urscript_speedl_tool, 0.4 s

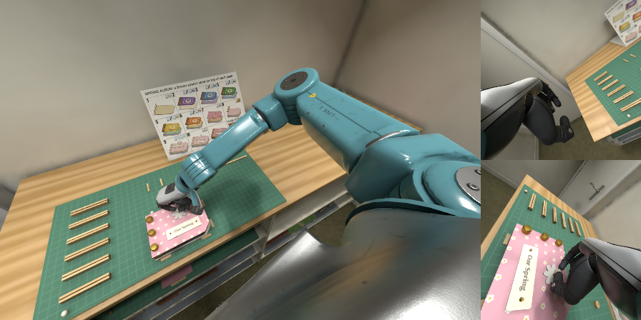R -201 513 258, 1 100 2, -100 1 3, 1, tips 18 35 106, 19 57 108, 7 45 63. L -515 163 -88, 0 100 0, 60 0 -80, 13, tips 17 -27 107, 17 -67 108, 6 -44 74. Base. Head -37 47. Camera 570, 0 73 68, 100 0 0

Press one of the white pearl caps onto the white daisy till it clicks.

speedl(in_tool([-0.003, 0.000, 0.018, 0.00, 0.00, 0.00]), a=5) # right
rq_move(255) # right
set_thumb([0.000, 0.000, 0.000]) # right
set_index([0.000, 0.000, 0.000]) # right
set_middle([0.000, 0.000, 0.000]) # right
speedl(in_tool([0.000, 0.000, 0.000, 0.00, 0.00, 0.00]), a=5) # left
rq_move(220) # left
set_thumb([0.000, 0.000, 0.000]) # left
set_index([0.000, 0.000, 0.000]) # left
set_middle([0.000, 0.000, 0.000]) # left
set_base([0.000, 0.000, 0.000])
set_head([0.00, 0.00])
